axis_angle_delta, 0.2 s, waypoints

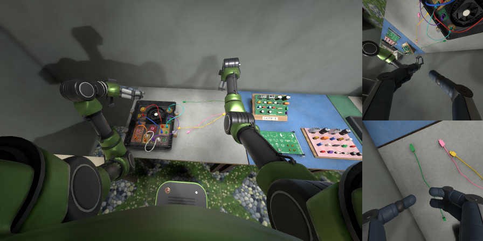R 800 -240 148, 0 0 -100, -97 24 0, 23, tips 0 -20 129, 12 20 131, -12 19 131. L 521 235 350, 36 -78 -52, 74 58 -35, 28, tips 0 21 145, 12 -17 147, -12 -31 146. Base. Camera 104 4 802, 52 3 -85, 6 -100 0

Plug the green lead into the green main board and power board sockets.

right position: -0.1 0.2 0.1; rotation: -0.74 -0.36 0.56 0.1; gripper: 2.3; thumb: 0.0 0.0 0.0; index: 0.0 0.0 0.0; middle: 0.0 0.0 0.0
left position: -0.1 0.2 0.0; rotation: -0.65 -0.10 0.75 0.1; thumb: 0.0 0.1 0.0; index: 0.0 0.1 -0.1; middle: 0.0 0.0 0.0
base: 0.0 -5.2 -0.1
